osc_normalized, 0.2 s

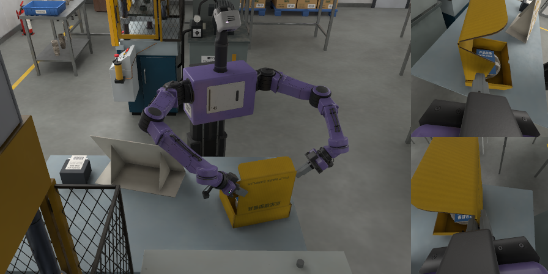R 603 -117 1036, 0 76 -65, 100 2 2, 8. L 586 151 1039, -12 -76 -64, -99 14 1, 0. Base. Camera 1566 -654 2047, -77 30 -56, 35 94 1

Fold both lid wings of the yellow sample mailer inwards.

[0.000, 0.000, 0.000, 0.000, 0.000, 0.000, 0.91, 0.000, 0.000, 0.000, 0.000, 0.000, 0.000, 1.00, 0.000, 0.000, 0.000]
